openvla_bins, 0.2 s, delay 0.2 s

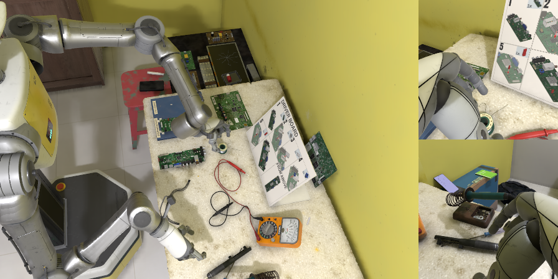R -37 334 1148, 48 23 84, 46 75 -47, 42, tips 13 11 130, 16 91 132, 7 47 80, -11 43 71. L 56 11 1383, 37 66 65, -46 74 -49, 41, tips 12 -11 130, 16 -90 131, 7 -47 80, -11 -44 71. Base. Camera 1279, 3 -54 -84

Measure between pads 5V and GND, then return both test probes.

done
